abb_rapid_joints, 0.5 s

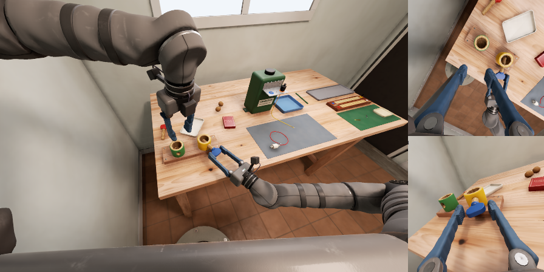R joints 40 58 -96 128 -56 -51 -42, 437 -77 56, 77 63 -4, 62 -77 -18, 56. L joints 118 24 -97 118 -107 109 -86, 401 61 247, 11 13 -99, 62 -78 -3, 42. Camera 98 -3 573, 65 -3 -76, -4 -100 0
T_ROB_R: MoveAbsJ [39.7,58.1,-96.0,128.2,-56.2,-50.7,-42.3], vmax, fine, tool0;
T_ROB_R: g_MoveTo 56.0;
T_ROB_L: MoveAbsJ [117.6,23.8,-97.1,117.9,-107.2,109.5,-85.7], vmax, fine, tool0;
T_ROB_L: g_MoveTo 42.1;

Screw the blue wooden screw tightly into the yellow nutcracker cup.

T_ROB_R: MoveAbsJ [51.6,56.7,-109.9,128.4,-53.3,-58.5,-112.7], vmax, fine, tool0;
